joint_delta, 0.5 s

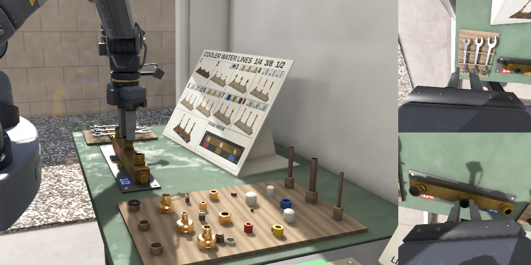R joints -41 64 7 86 -27 49 48, 380 155 862, -1 0 -100, 33 -95 0, 22. L joints 27 24 -10 89 -14 56 -29, 409 492 950, 0 0 -100, 0 -100 0, 24. Torso joints 529. Base. Camera 195 -843 1131, 34 91 -26, 94 -35 1

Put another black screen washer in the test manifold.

R500506498499499495501514 B500500500
